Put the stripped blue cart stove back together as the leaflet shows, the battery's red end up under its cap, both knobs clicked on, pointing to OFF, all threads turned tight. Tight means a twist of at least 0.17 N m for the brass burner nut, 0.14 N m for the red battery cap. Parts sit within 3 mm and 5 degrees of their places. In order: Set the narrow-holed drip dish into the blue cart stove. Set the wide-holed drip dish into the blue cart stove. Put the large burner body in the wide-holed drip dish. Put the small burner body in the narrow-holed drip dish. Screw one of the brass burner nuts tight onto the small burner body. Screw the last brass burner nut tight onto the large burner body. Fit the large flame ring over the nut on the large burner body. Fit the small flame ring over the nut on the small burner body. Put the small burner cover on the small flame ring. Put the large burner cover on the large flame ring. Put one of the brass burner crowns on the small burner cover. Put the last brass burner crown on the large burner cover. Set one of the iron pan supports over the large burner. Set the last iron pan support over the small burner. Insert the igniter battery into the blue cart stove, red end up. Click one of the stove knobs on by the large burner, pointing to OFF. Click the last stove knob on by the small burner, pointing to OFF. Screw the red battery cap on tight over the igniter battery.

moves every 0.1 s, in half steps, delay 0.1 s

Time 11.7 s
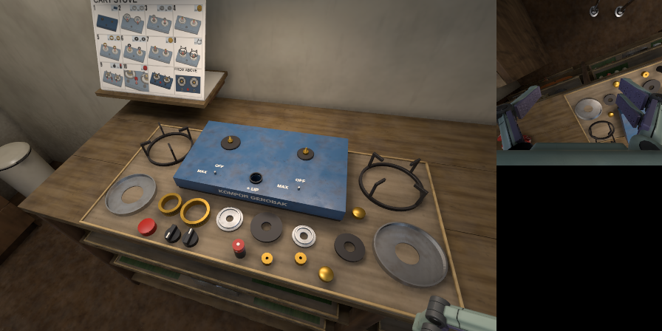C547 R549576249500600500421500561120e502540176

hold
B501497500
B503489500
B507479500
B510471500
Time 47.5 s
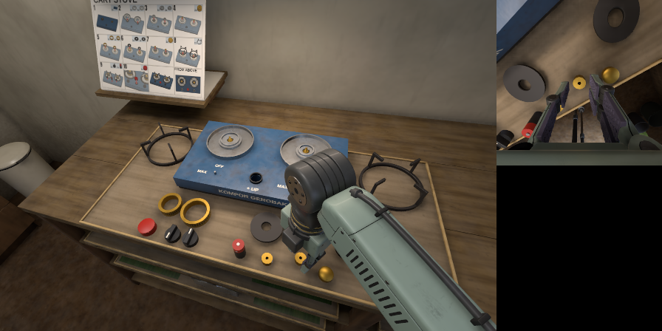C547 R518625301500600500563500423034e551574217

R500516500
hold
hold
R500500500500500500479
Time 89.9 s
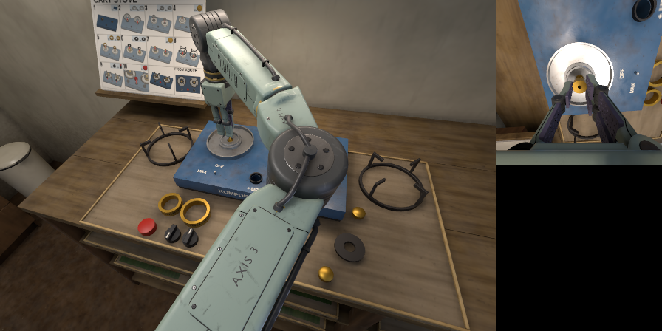C547 R476604383500600500464500407022e513561302

hold
R502508499
R502516499
R500520500
R500518500
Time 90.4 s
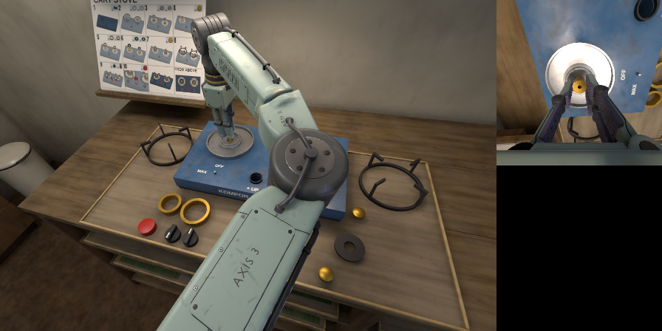C547 R476606383500600500464500407022e513562302

R500514500
R500512500
hold
hold
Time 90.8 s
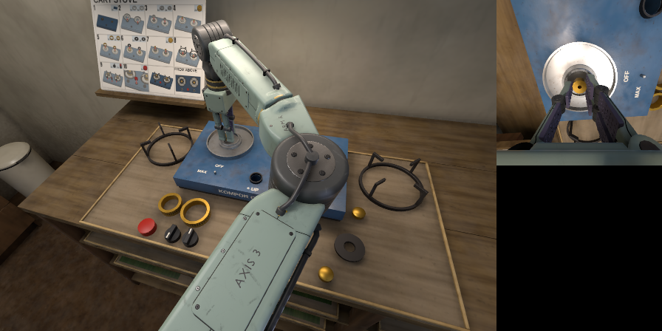C547 R476609383500600500464500407022e514564302

R502502501500528500500e501494498
R502502501500560500500
R500502500500586500500
R500502500500602500500e500496500
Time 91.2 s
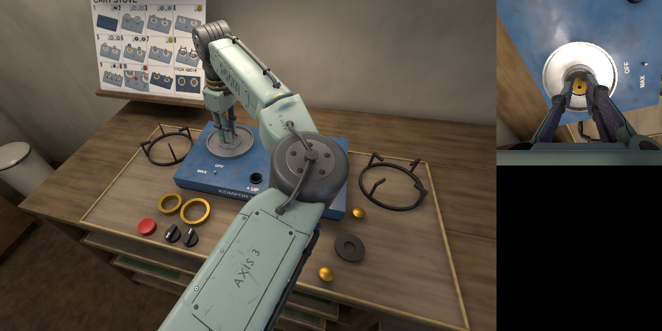C547 R476609383500600500440500420022e514563302

R500502500500608500500
R500502500500610500500
R500502500500606500500e500496500
R500502500500608500500
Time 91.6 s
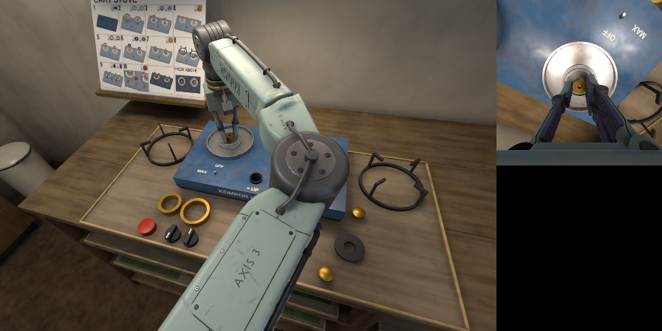C547 R476609383500600500401500484022e514563302

R498502501500608500500
R498502501500610500500e498494501
R499502502500608500500
R499502502502610499500
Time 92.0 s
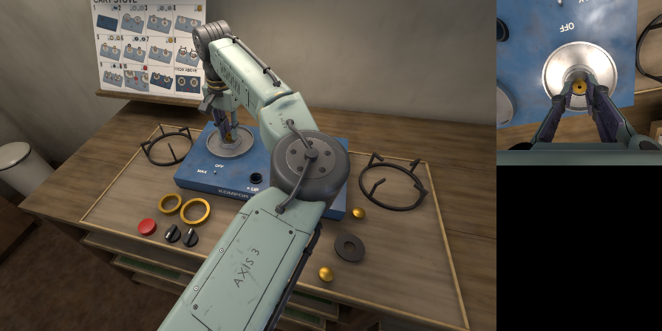C547 R476609383500600500418500557022e514562302

R499502502502610499500e500494500
R499502502502612499500
R499502502501610502500
R499502502502608501500e502496499
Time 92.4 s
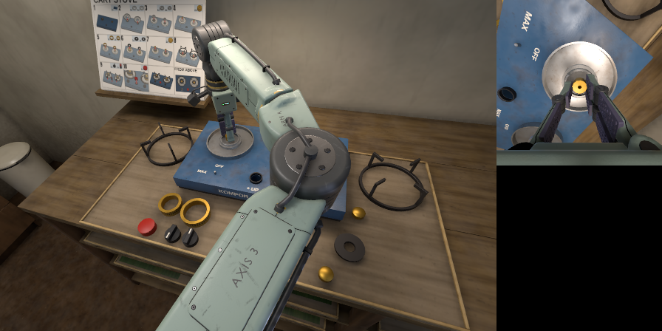C547 R476609383501600500483500598022e514561302

R499502504502594499500
R499502504502572499510
R499502504502514499508
R499502504502454499500e500500500
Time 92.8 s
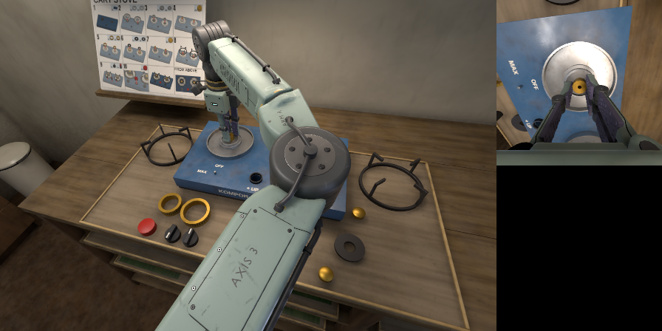C547 R476609383500600500540500592024e514561302

R499502502500410500500
R500498500500392500500e500500500
R500500500500384500500
R500500500500384500500
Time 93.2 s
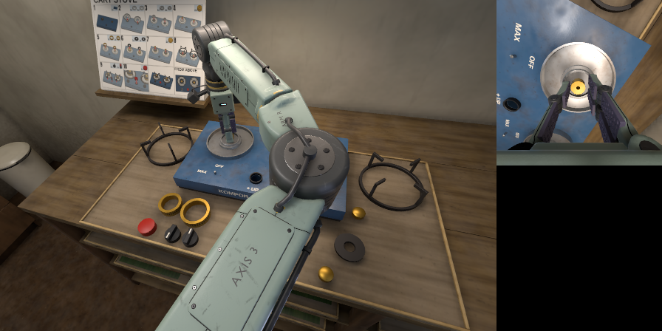C547 R476609383500600500477500597030e514561302

R500500500500382500500e502506499
R500500500500382500500
R500500500500382500500e500498500
R500502500500382500500
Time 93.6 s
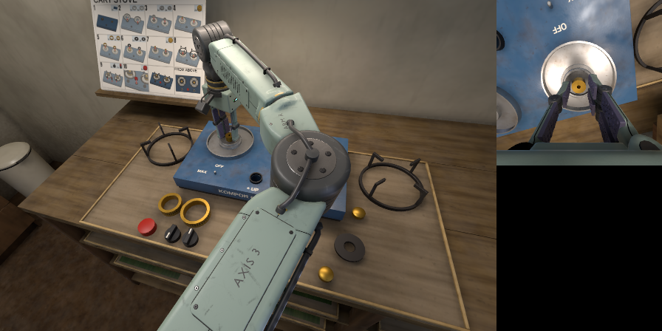C547 R476609383500600500413500549030e514563302

R500500500499384498500
R499500498499382498500e500502500
R500498500500382500500
R502498499500382500500e503500497
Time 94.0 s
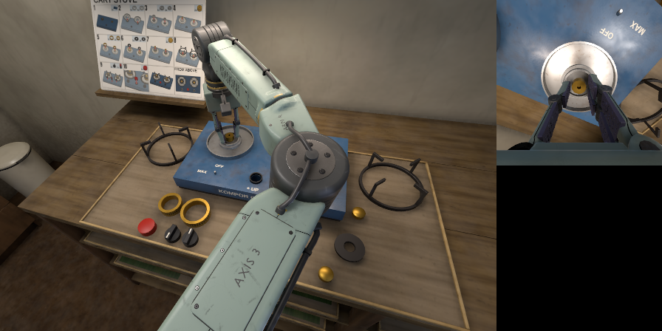C547 R476610383500600500405500468031e514563302

R500500500500384500500
R500502500500382500500e500500500
R500502500500384500500
R501500502500384500500
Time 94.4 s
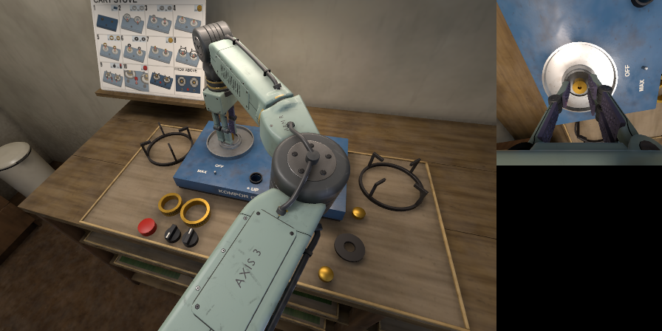C547 R476610383500600500461500408030e514564302

R500500500500384500500e500502500
R500500500500384500500
R500500500500382500500e501498498
R498500501500382500500
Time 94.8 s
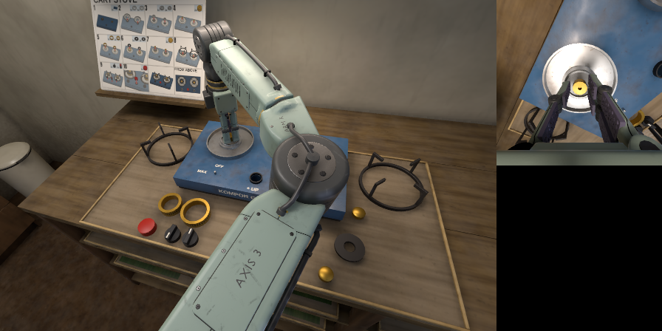C547 R476609383500600500542500409030e514564302

R500500500502384499500
R500500500500384500500e501502498
R502500499500396500500
R500500500500422500483
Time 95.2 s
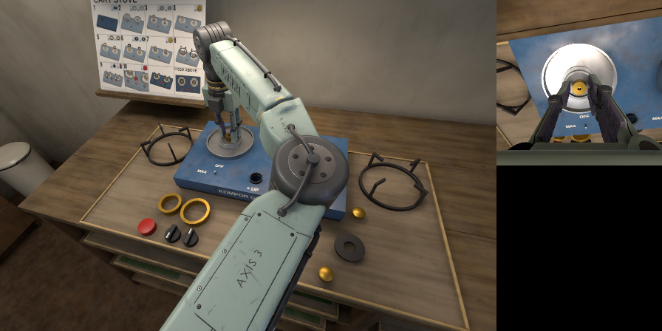C547 R476610383500600500595500468030e514565302

R500500500500480500500
R500500500500544500500e501496498
R500500500500588500500
R500500500500610500500e501494498
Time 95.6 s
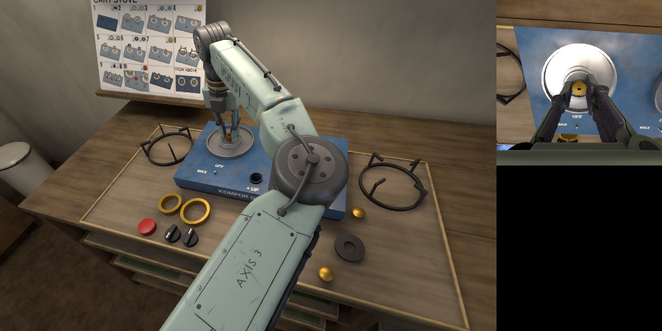C547 R476610383500600500595500469023e514565302

R500500500500616500500
R498500501500618500500e498492501
R498500501500618500500
R498500501500616500500
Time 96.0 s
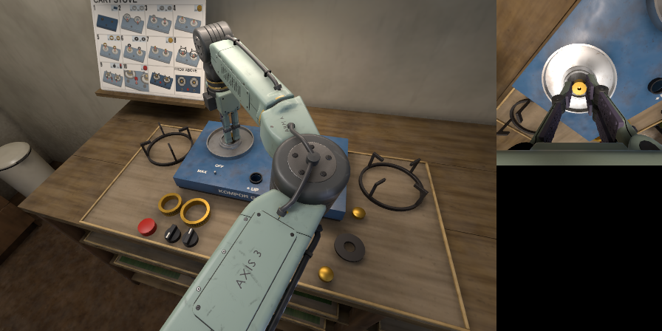C547 R476610383500600500542500409022e514564302

R499500502500618500500e497498503
R499500502500618500500
R499500502500616500500e498494501
R499500502500618500500
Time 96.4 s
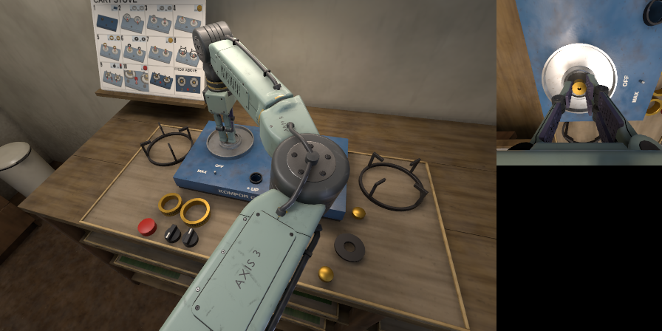C547 R476610383500600500461500408022e514564302

R499500502502618499500
R499500504502618501500e503496497
R499500504502618501500
R499500504502616499500
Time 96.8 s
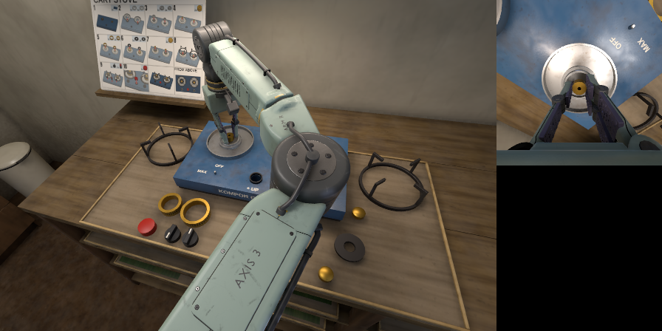C547 R476610382500600499405500468022e514563302

R499500504502616499500e501496498
R499500504502618499500
R501500504502620499500e501494498
R501500504502616499500
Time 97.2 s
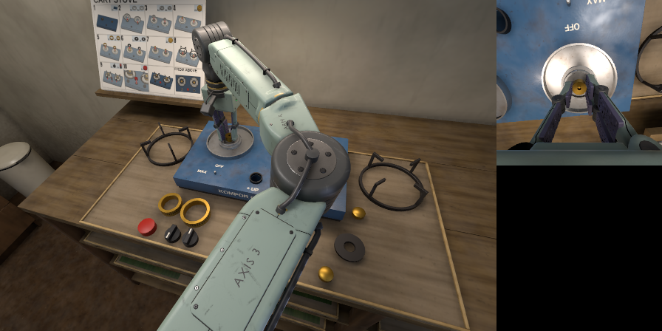C547 R476610382500600499413500549022e514563302

R501500504502616499500e499490498
R501500504502616499500
R501500504502618499500
R503500503502614499500e502498499
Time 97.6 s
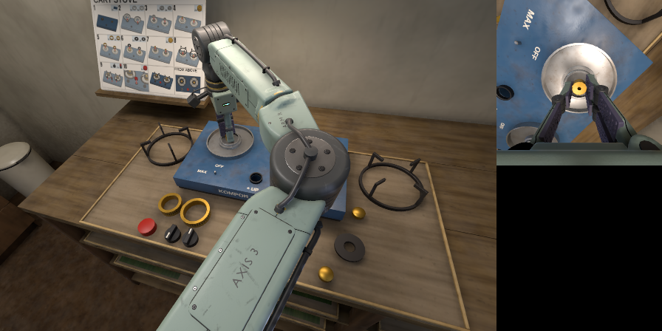C547 R476610383500600500477500597022e514562302

R503500503502602499500
R503500503502584499500e500492500
R502500501500550500500
hold
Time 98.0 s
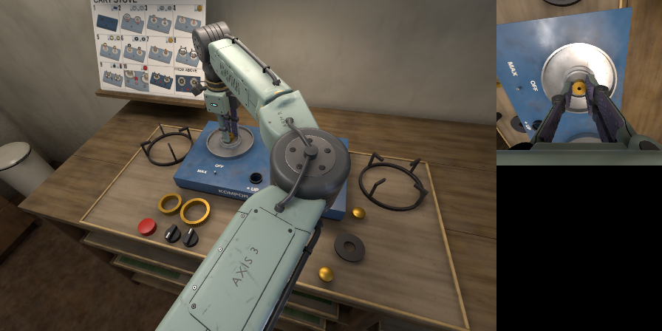C547 R476610383500600500543500591022e514561302

R502500501
hold
R502500501502494499510
R502500501502468499508
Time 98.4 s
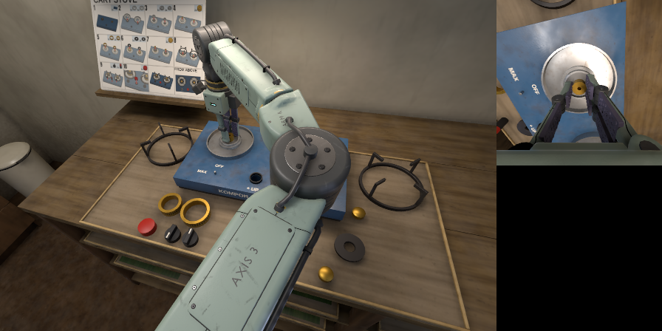C547 R476610383500600500545500589022e514561302

R501500502500438500500
R498500501499410498500e497502503
R500500500499392498500
R500500500500386500500e500500500
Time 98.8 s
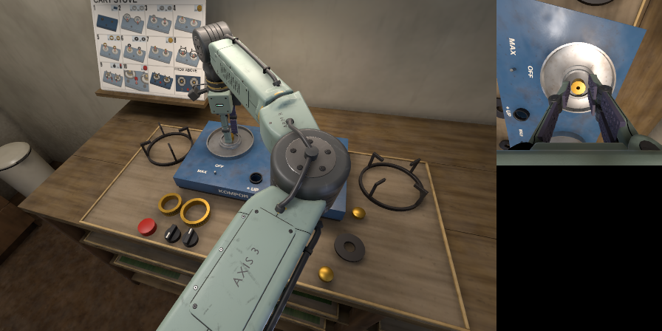C547 R476610383500600500498500600030e514562302

R500502500500384500500
R500500500500384500500
R500500500500382500500e500502500
R500500500500382500500
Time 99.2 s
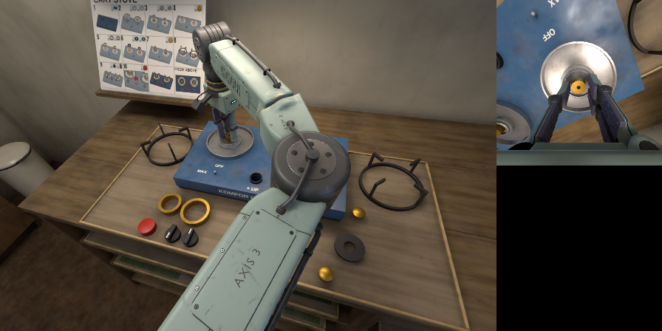C547 R476610383500600500425500566030e514563302

R500500500499382498500
R500500500499384498500e497502503
R500500500500382500500
R502500499500384500500e503498497
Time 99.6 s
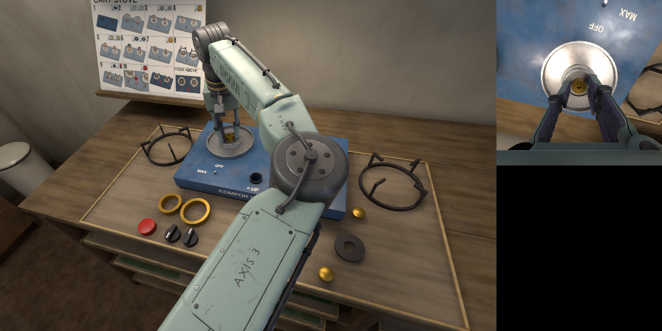C547 R476610383500600500401500487030e514563302

R500500500500384500500
R500500500500382500500
R498502501500384500500e501502498
R500500500500384500500
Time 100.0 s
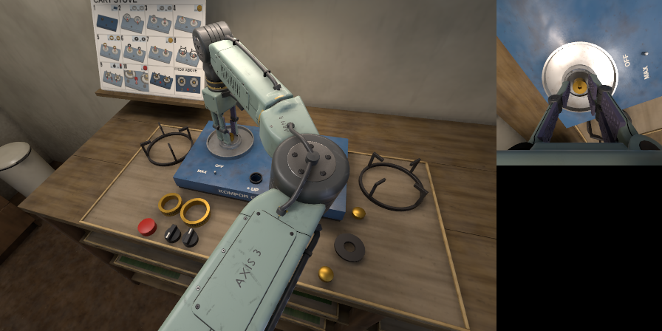C547 R476610383500600500442500419030e514564302

R500498500500380500500
R500500500500384500500e501502498
R500502500500384500500
R500500500500384500500
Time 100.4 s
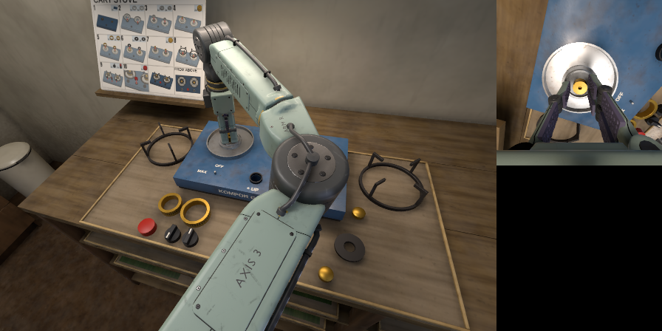C547 R476610383500600500522500402030e514565302

R500500500500384500500e501500498
R500500500502382499500
R500498500502384499500
R500500500500398500500e500502500
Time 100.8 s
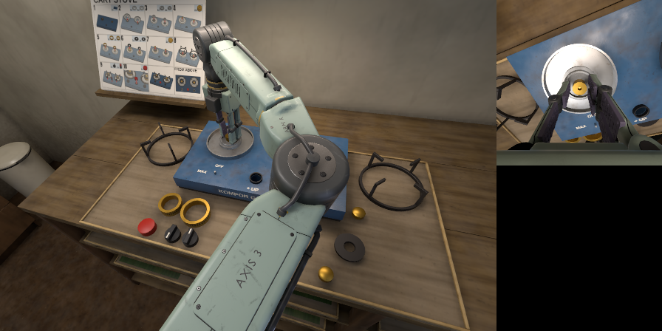C547 R476610383500600500587500450030e514565302

R500500500499420498483
R500500500499480498500
R500500500500544500500e501498498
R501500502501588502500
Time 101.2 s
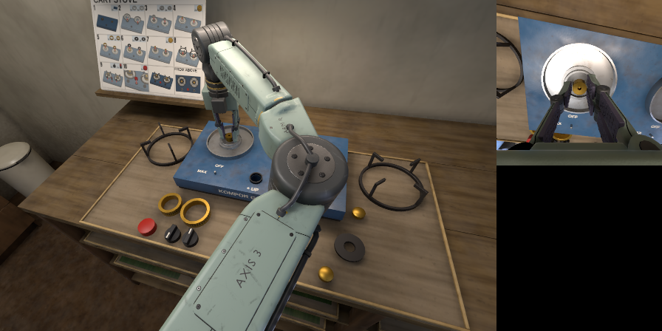C547 R476610383500600500599500484023e514565303

R502500501500610500500e503496495
R500500500500618500500
R500500500500618500500e500496500
R500500500500618500500
